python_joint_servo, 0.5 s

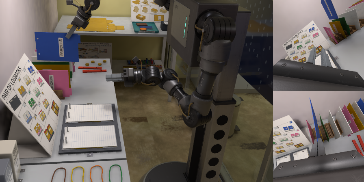R joints 119 19 -116 104 -71 -12 5, 631 -180 1167, 56 -11 -82, -20 -98 0, 1. L joints 2 2 -68 118 64 -20 -71, 456 2 1014, 98 -17 -8, -17 -65 -74, 17. Torso joints 826. Base. Camera 613 1293 1616, -20 -87 -46, -98 20 5
right.servo_j([2.073, 0.329, -2.020, 1.815, -1.239, -0.216, 0.080])
right.gripper.move(0.001)
left.servo_j([0.037, 0.033, -1.179, 2.065, 1.113, -0.355, -1.242])
left.gripper.move(0.017)
torso.move(0.826)
base.move(0.000, 0.000, 0.000)

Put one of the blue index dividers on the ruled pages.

right.servo_j([2.102, 0.082, -2.066, 1.759, -1.236, -0.140, 0.319])
right.gripper.move(0.000)
left.servo_j([0.116, -0.064, -1.132, 2.024, 1.047, -0.437, -0.897])
left.gripper.move(0.020)
